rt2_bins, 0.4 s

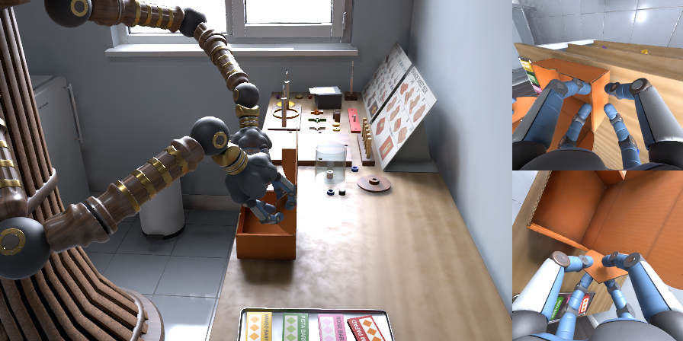R 718 -139 177, 48 36 -80, 88 -24 41, 30, tips 0 -25 179, 25 0 179, 0 24 179, -25 0 179. L 624 129 82, 13 -54 -83, -72 53 -45, 43, tips 0 32 179, 31 0 179, 0 -31 179, -31 0 179. Base. Camera 798 -1160 799, -11 88 -45, 99 11 -3

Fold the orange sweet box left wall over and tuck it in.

0 117 116 148 127 126 139 199 128 126 128 130 128 128 128 131 128 126 128 128 128 128 128 128 128 128 199 128 128 128 128 128 128 128 128 128 128 128 128 128 128 128
